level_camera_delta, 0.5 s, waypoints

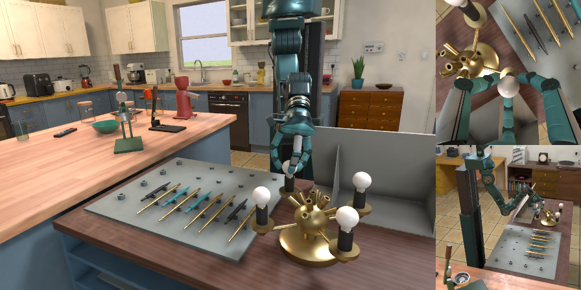R 181 312 721, -19 97 -18, 5 19 98, 40, tips 0 -28 152, 24 14 153, -26 15 152. Base. Camera 481, -2 31 95, 100 6 0

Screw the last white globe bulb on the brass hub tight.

R502500501518424514513t500493500i507503499m496502500 B500500500
